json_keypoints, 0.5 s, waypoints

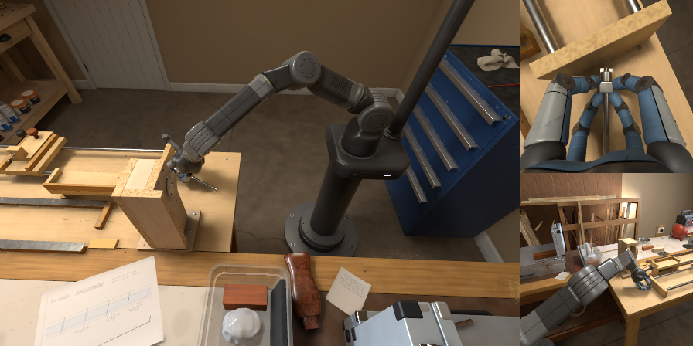R 227 -679 886, -24 -49 -84, -38 84 -38, 22, tips 0 -23 146, 21 2 145, 1 15 145, -15 -1 145. Camera 794 -387 1560, -65 -2 -76, -3 100 1
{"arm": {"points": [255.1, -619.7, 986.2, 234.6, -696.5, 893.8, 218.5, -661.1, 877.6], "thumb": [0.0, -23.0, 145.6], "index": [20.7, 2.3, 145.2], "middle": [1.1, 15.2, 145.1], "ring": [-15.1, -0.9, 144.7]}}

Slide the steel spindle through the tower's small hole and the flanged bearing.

{"arm": {"points": [255.5, -617.7, 1011.1, 231.9, -687.8, 915.7, 221.9, -664.9, 905.2], "thumb": [0.0, -7.1, 137.8], "index": [1.8, -8.0, 135.3], "middle": [-2.0, -3.0, 134.0], "ring": [2.0, 2.1, 134.7]}}
